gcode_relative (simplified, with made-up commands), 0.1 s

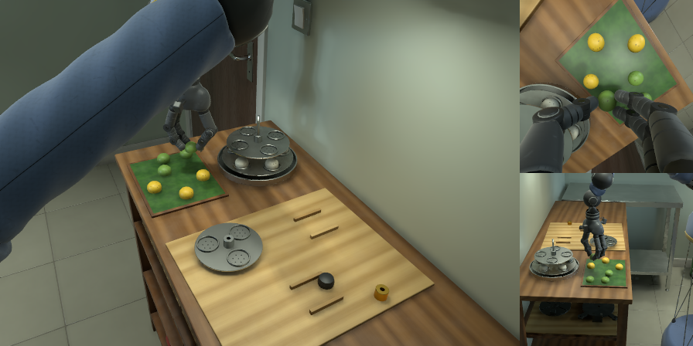R 789 70 105, -1 1 -100, -44 90 2, 24, tips 0 -25 176, 15 23 178, -15 22 178. Base. Camera 160 -738 710, 62 54 -57, 68 -74 3

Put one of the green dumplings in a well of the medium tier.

G91 G1 X18.6 Y-12.8 Z5.6 A0.2 B0.1 C-0.5 S9.0
